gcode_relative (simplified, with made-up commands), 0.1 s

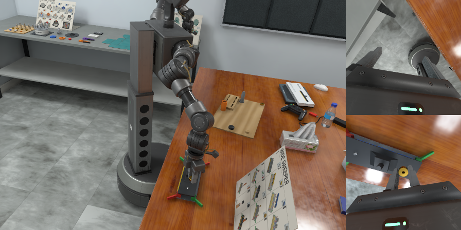R -103 -780 84, 0 0 -100, -3 -100 0, 25. L 400 477 192, 0 0 -100, 0 -100 0, 110. Base. Camera -580 -1585 975, 35 78 -53, 93 -36 7

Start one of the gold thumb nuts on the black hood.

T1 G91 G1 X-4.7 Y-1.8 Z-7.2 A0.1 B-0.1 C0.6 S0.0
